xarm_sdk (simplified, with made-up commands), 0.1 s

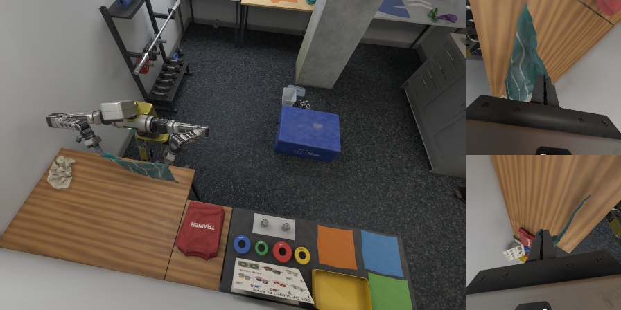R 355 -93 1169, 45 42 -79, -73 -33 -59, 3. L 355 355 1169, 46 -40 -79, 89 21 41, 3. Base. Camera 859 855 2361, -48 -6 -87, -17 98 2
right.set_servo_cartesian([355.4, -93.1, 1169.0, -143.0, 9.1, -59.2])
right.set_gripper_position(20)
left.set_servo_cartesian([355.2, 354.6, 1168.7, 152.8, 27.0, 90.1])
left.set_gripper_position(21)
base.move(0.0, 0.0, 0.0)

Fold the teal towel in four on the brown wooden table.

right.set_servo_cartesian([354.8, -93.7, 1167.1, -143.1, 3.5, -52.2])
right.set_gripper_position(6)
left.set_servo_cartesian([354.6, 355.3, 1166.7, 153.2, 26.6, 90.3])
left.set_gripper_position(0)
base.move(-0.1, 0.0, 0.0)
